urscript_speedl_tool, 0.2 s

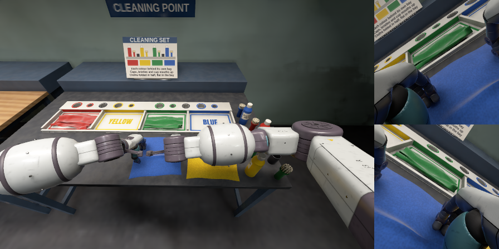R -57 609 379, 0 100 0, 3 0 100, 42, tips 21 27 153, 30 89 154, 6 89 154. L -244 609 380, 0 100 0, -2 0 -100, 60, tips 21 -18 153, 30 -98 154, 6 -98 155. Base. Head 0 46. Camera 633, 0 72 70, 100 0 0

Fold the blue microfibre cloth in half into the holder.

speedl(in_tool([0.000, -0.002, 0.009, 0.00, 0.00, 0.00]), a=5) # right
rq_move(165) # right
set_thumb([0.000, 0.000, 0.000]) # right
set_index([0.000, 0.000, 0.000]) # right
set_middle([0.000, 0.000, 0.000]) # right
speedl(in_tool([0.000, 0.001, 0.010, 0.00, 0.00, 0.00]), a=5) # left
rq_move(126) # left
set_thumb([0.000, 0.000, 0.000]) # left
set_index([0.000, 0.000, 0.000]) # left
set_middle([0.000, 0.000, 0.000]) # left
set_base([0.000, 0.000, 0.00])
set_head([0.00, 0.00])
